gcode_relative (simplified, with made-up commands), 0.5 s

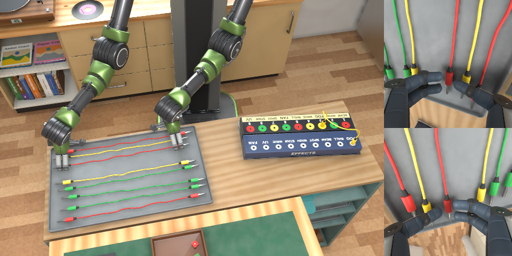R 571 -548 22, 23 -14 -96, 97 15 21, 18, tips 0 -18 129, 12 17 131, -12 17 131. L 501 -113 22, 25 16 -96, -95 -13 -27, 18, tips 0 18 129, 12 -17 131, -12 -17 131. Base. Camera 1332 -92 1269, -59 2 -81, 5 100 0

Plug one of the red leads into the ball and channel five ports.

T1 G91 G1 X1.2 Y1.1 Z-11.6 A-1.4 B7.1 C-0.1 S17.8
T2 G91 G1 X1.0 Y-0.6 Z-10.8 A-1.1 B7.6 C-0.2 S17.9
